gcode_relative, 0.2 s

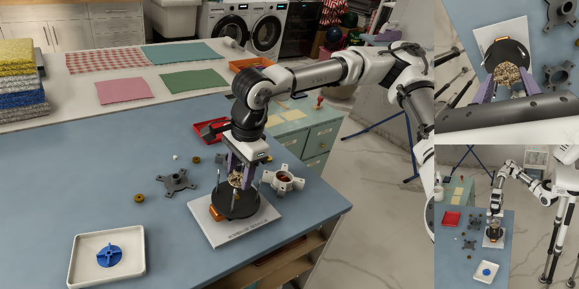R 584 183 133, 0 0 -100, 100 5 0, 51. Base. Camera 189 476 582, 70 -40 -60, -45 -89 7

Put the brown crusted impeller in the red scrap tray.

G91 G1 X9.1 Y-4.2 Z24.6 A0.0 B-0.1 C-1.3 S40.5
